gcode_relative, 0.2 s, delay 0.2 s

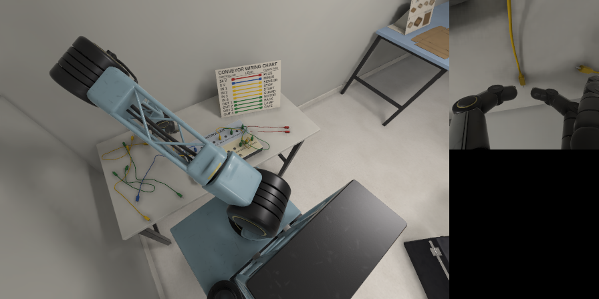R 770 19 42, 39 -7 -92, 37 93 9, 24, tips 0 -25 158, 30 122 159, 0 22 160, -30 125 157. Base. Head -37 58. Camera -5 162 970, 43 -32 -85, -60 -80 0

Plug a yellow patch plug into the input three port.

G91 G1 X-1.1 Y0.1 Z-3.2 A-0.5 B-1.4 C1.0 S23.7
